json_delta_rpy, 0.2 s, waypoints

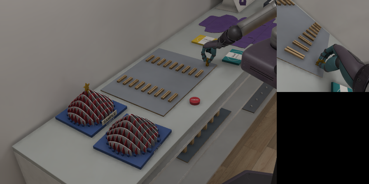R 588 -65 51, 13 3 -99, 93 33 13, 9, tips 15 35 125, 24 59 126, 6 58 126, -10 41 66, -22 39 59. Base. Camera -657 1034 997, 73 -38 -57, -51 -86 -7

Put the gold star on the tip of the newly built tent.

{"arm": {"position": {"x": 0.0, "y": 0.1, "z": 0.0}, "grip": 0.00, "thumb": {"thumb_x": 0.0, "thumb_y": 6.1, "thumb_z": -1.6}, "index": {"index_x": 0.0, "index_y": -6.0, "index_z": 0.0}, "middle": {"middle_x": 0.1, "middle_y": -5.1, "middle_z": -1.5}, "ring": {"ring_x": 0.0, "ring_y": -0.2, "ring_z": -0.5}, "little": {"little_x": 0.1, "little_y": 0.1, "little_z": 0.0}}, "base": {"forward": -0.3, "left": 0.3, "turn_left": 0.0}}
